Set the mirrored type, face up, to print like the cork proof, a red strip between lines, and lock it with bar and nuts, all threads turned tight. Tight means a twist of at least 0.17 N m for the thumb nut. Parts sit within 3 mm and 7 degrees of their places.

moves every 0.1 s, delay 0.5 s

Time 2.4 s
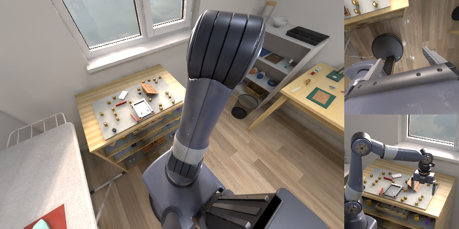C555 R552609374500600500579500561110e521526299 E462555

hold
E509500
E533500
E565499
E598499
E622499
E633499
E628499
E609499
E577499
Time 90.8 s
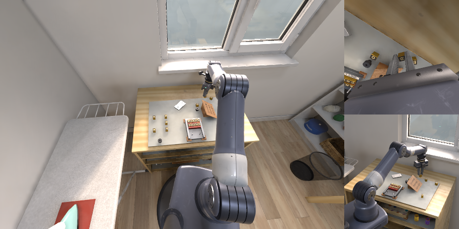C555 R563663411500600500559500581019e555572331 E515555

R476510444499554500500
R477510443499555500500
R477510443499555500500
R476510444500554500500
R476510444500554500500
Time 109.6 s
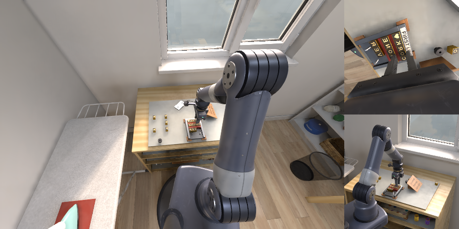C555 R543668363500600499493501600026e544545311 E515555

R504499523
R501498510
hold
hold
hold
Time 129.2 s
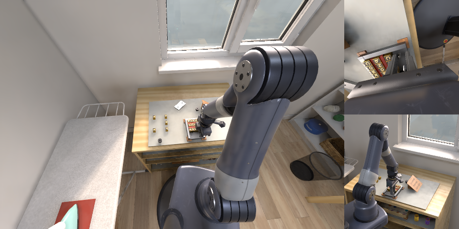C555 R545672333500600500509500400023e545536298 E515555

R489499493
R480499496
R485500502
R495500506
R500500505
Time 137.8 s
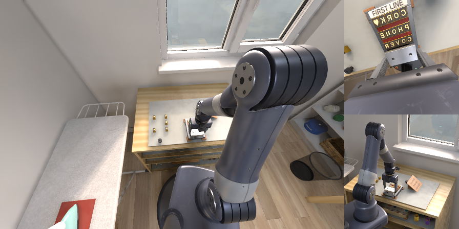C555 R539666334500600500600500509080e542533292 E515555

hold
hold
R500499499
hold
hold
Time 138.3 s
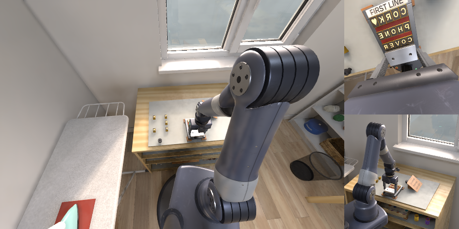C555 R539668334500600500600500509080e542534294 E515555

hold
hold
R500500500
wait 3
R501503499
R501506499
R501507500
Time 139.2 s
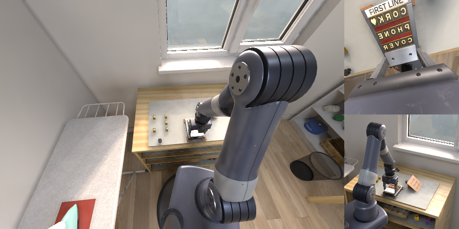C555 R539668334500600500600500509080e542535295 E515555

R500507500
R500505499
R501503499500500500510
R501501499500500500506
hold
hold
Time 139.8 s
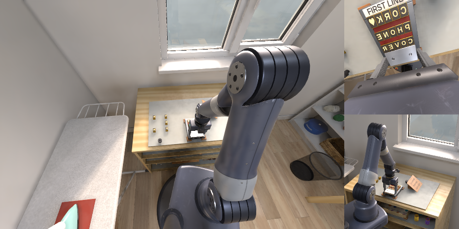C555 R539671334500600500600500509080e542536298 E515555

hold
hold
R500494499
R501488501500499500500
R502486508500492500500
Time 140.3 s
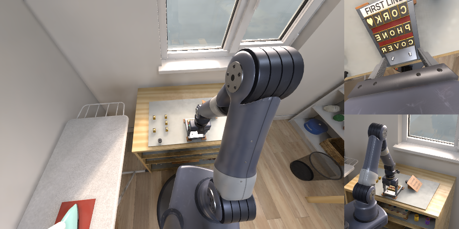C555 R539672334500600500600500509086e542537298 E515555

R504488518500483500500
R507493531500471500500
R509497541500461500460
R510499548500455500460
R510499551500452500460
R511500552500451500460
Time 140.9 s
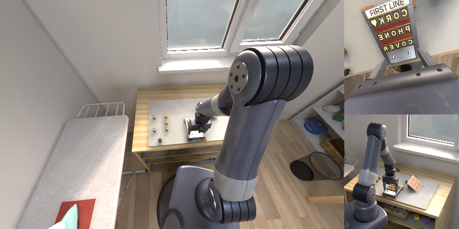C555 R539668337500600500598500518086e543535296 E515555

R511500551501451501500
R510501547501455501500
R509503540501461500500
R506507526501474499500
R503509513501486500500
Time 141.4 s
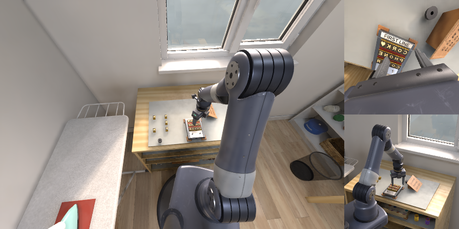C555 R544667361500600499557500582063e545544309 E515555

R501507505
hold
hold
hold
hold
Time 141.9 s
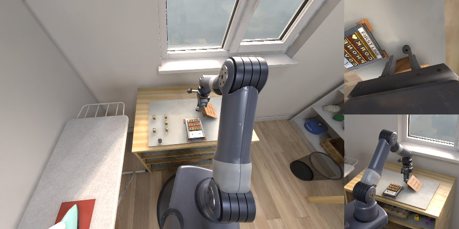C555 R549669381500600499494501600036e547554319 E515555

R499500501
R497501503
R496506503
R497510503
R498508501
R500504499500500500481
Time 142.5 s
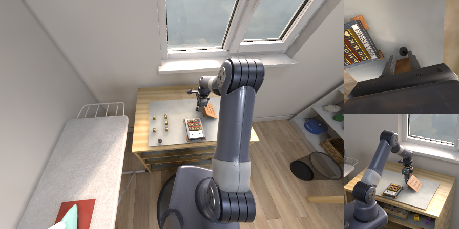C555 R549671382500600500491500600036e547555320 E515555

R500501499
hold
hold
R501498499
R501494499500500500492
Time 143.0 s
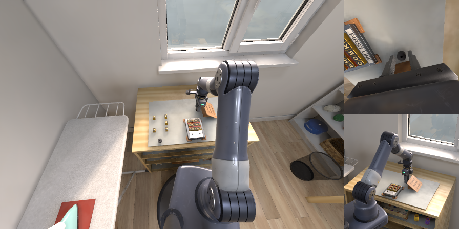C555 R547674384500600500491500600035e546557322 E515555

R501489498500499500500
R500481493500495500500
R500475484500489500500
R499479466500476500500
R498488449500463500500
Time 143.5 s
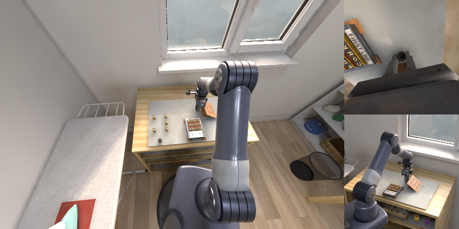C555 R547674384500600500491500600023e547557322 E515555

R498495440500456500500
R498497437500454500500
R498498440500455500500
R499499444499458500500
R499499456499468500500
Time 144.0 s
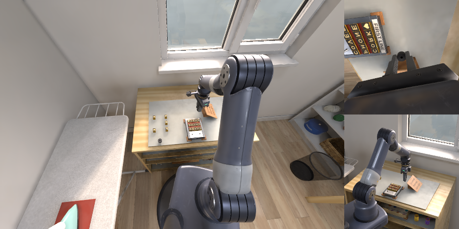C555 R546664371500600500457500590023e546545311 E515555

R499499468499477500500
R499500480500485500500
R500500487500490500500
R500500493
hold
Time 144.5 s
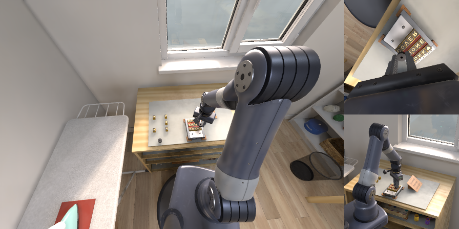C555 R545664341500600500406500535023e545534294 E515555

hold
R501499500
hold
R501502500
R500505500
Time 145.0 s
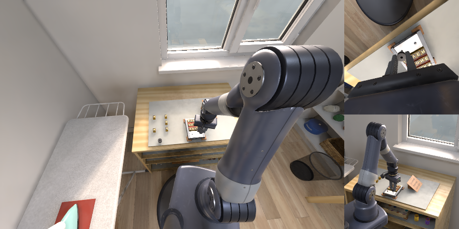C555 R545664334501600500402501519023e545532290 E515555

R500506500
R500505499
R501504499
R501504499
R500504499
R500503499
hold
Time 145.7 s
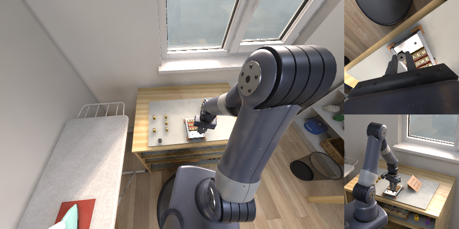C555 R545666335501600500402501519023e545533293 E515555

hold
R501501500500518501500
R501501500500537501500
R501501500500547500500
R501501500500552499500
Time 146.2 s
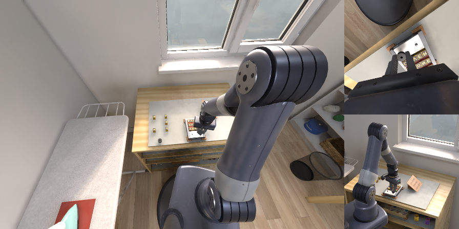C555 R545667335500600500402500519023e545534294 E515555

R501501499500555500500
R501501499500556500500
R501501499500555500500
R501501499500555500500
R501501499499556500500
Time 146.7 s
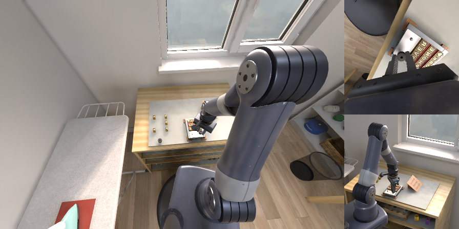C555 R545667335500600500433500574023e545534294 E515555

R500501499499555500500
R500501499500555500500
R501501499500556500500
R501501499500555500500
R501501499500555500500
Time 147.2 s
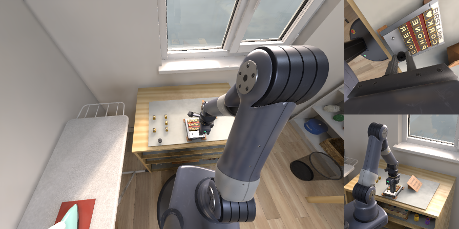C555 R545667335500600500529500596023e546534294 E515555

R500501500500555500500
R500501500500555500500
R500501500500556500500
R500501500500555500500
R500501500500555500500
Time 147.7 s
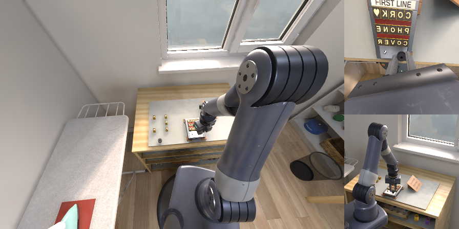C555 R545668335500600500597500525023e545534294 E515555

R500501500500555500500
R500501500500555500500
R500501500500555500500
R500501500500556500500
R500501500500556500500
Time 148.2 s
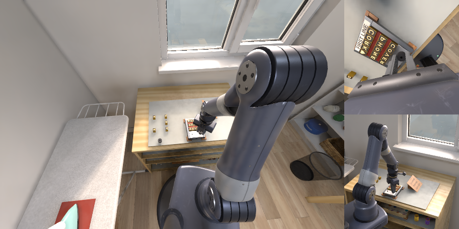C555 R545668335500600500572500430023e545534294 E515555

R501501500500555500500
R501501500500555500500
R501501500500555500500
R500501500500554500500
R500501500500544500500
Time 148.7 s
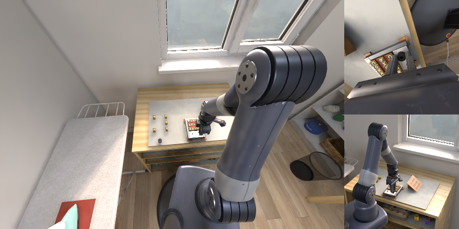C555 R545668335500600500477500403023e545534294 E515555

R500501500500531500500
R501501500500517500500
hold
R501501500500502500500
hold
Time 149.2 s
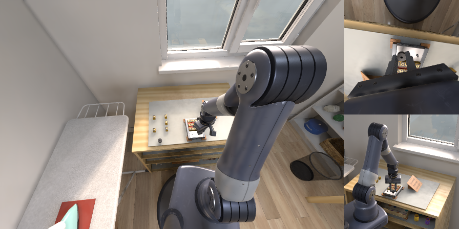C555 R545668335500600500407500462023e545534295 E515555

hold
R500501500500500500510
R500501500500500500507
hold
R501500499
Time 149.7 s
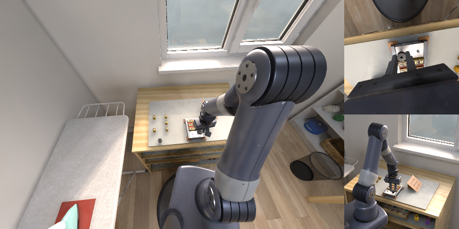C555 R545668335500600500403500477023e545534295 E515555

R501499499501497500500
R501498499501481500500
R500498499500464500500
R500499499500453500500
R500499500500448500500
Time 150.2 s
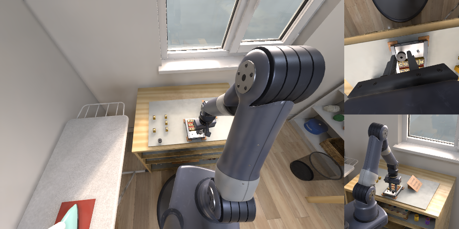C555 R545668335500600499403500477030e545534295 E515555

R501499500500445500500
R501500500500446500500
R501500499500445501500
R500500499500445501500
R500499499500445500500
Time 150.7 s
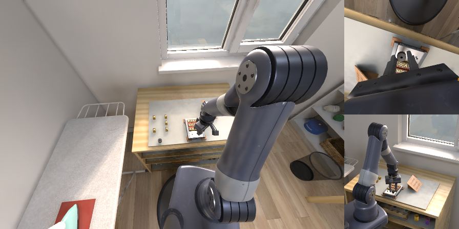C555 R545668335500600500438500422030e545534294 E515555

R500499499500445500500
R501500499500445500500
R501500500500446500500
R500500500500446500500
R500499499500445500500
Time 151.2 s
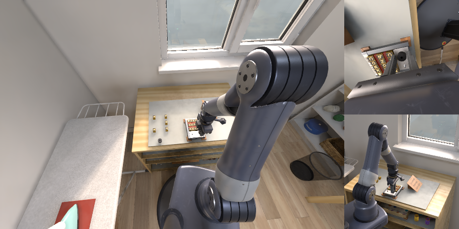C555 R545668335500600500535500407030e545534294 E515555

R501499499500445500500
R501500499500445500500
R500500500500445500500
R500500499500445500500
R500500499500445500500
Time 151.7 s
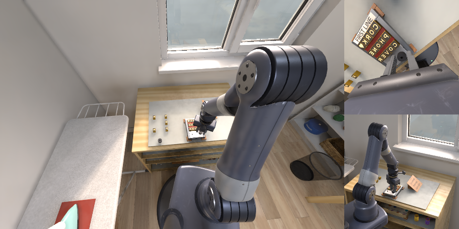C555 R545667335500600500598500482030e545534294 E515555

R501499499500445500500
R501499500500445501500
R501500500500445501500
R500500499500445500500
R500499499501445500500
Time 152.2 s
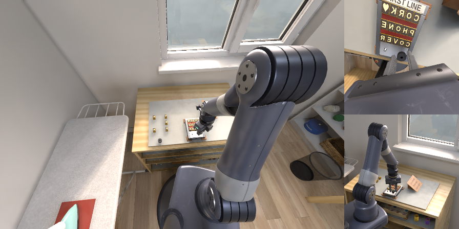C555 R545668334500600500565500576030e545534294 E515555

R500499499500445500500
R501500500500447500500
R501500500500457500500
R501500499500469500487
R500499499500483500500
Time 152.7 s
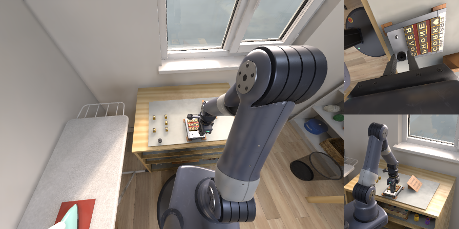C555 R545667334500600500468500595030e545534294 E515555

hold
hold
R500499499500503500500
R500500499500519500492
R500500499500536500500
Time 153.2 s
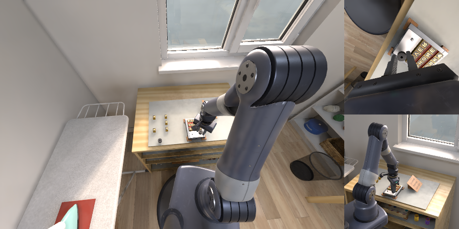C555 R545668335500600500415501553024e545534294 E515555

R500500499500547500500
R500500499500552500500
R500500499500555500500
R500500499500555500500
R500500500500555500500
